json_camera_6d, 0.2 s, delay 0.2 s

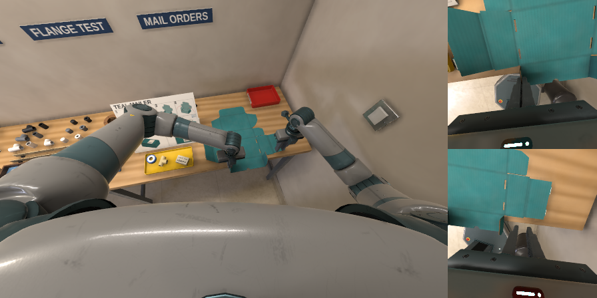R 307 -3 820, 0 46 89, 98 -17 9, 22. L 34 91 834, 0 45 89, 98 -17 9, 2. Base. Head 1 63. Camera 832, 0 -46 -89
{"right": {"position": [0.307, -0.003, 0.820], "rotation": [-0.186, -0.873, 0.452, 0.982, -0.165, 0.086], "gripper": 0.022}, "left": {"position": [0.034, 0.091, 0.834], "rotation": [-0.193, -0.875, 0.445, 0.981, -0.173, 0.085], "gripper": 0.002}, "base": [0.000, 0.000, 0.000], "head": [0.019, 1.095]}

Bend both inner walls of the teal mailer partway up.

{"right": {"position": [0.363, -0.054, 0.885], "rotation": [-0.186, -0.875, 0.447, 0.982, -0.165, 0.087], "gripper": 0.000}, "left": {"position": [0.034, 0.091, 0.834], "rotation": [-0.192, -0.875, 0.445, 0.981, -0.172, 0.085], "gripper": 0.000}, "base": [0.000, 0.000, 0.000], "head": [0.019, 1.095]}
